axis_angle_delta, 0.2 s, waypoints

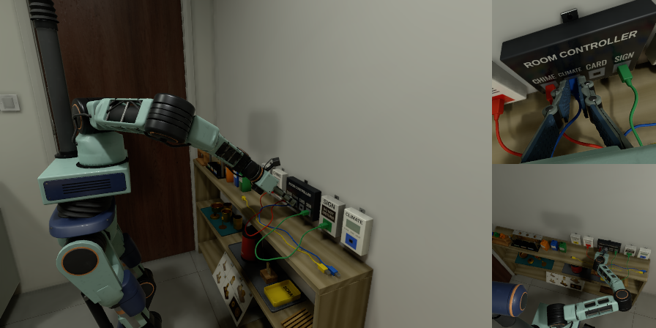R 652 -128 81, 76 -1 -65, -2 -100 0, 14. Base. Camera 113 -925 501, 39 88 -28, 91 -41 0

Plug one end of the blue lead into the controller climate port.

position: 0.0 0.0 0.1; gripper: 2.9
base: 0.0 0.0 0.0
